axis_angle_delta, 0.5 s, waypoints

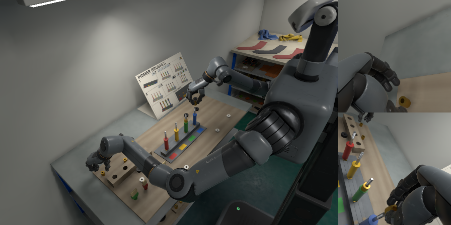R 489 -93 204, 1 0 -100, 82 57 1, 8, tips 17 34 123, 25 58 125, 6 59 125, -13 42 57. L 695 417 60, 0 -1 -100, -91 -41 0, 38, tips 16 -19 123, 26 -74 125, 6 -74 124, -13 -40 67. Camera 38 711 875, 48 -61 -63, -81 -58 -6

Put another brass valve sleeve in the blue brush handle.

right position: 0.1 0.0 -1.4; rotation: 0.03 -1.00 0.00 2.1; gripper: 0.0; thumb: 0.1 1.3 -0.4; index: -0.1 -0.7 -0.2; middle: 0.0 -0.7 -0.3; ring: 0.0 0.0 0.0
left position: 0.0 0.0 0.0; rotation: 0.58 -0.35 -0.73 0.1; gripper: 3.9; thumb: 0.0 0.0 0.0; index: 0.0 0.0 0.0; middle: 0.0 -0.1 0.0; ring: 0.0 0.0 0.0
